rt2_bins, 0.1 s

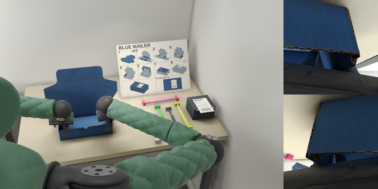R 854 -166 874, 53 1 -85, -26 95 -15, 18. L 792 69 884, 48 24 -84, -24 96 14, 47. Base. Camera -293 -334 1880, 81 1 -59, 2 -100 2

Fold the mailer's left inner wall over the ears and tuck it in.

0 128 128 128 128 128 128 225 128 128 128 129 128 128 221 128 128 128
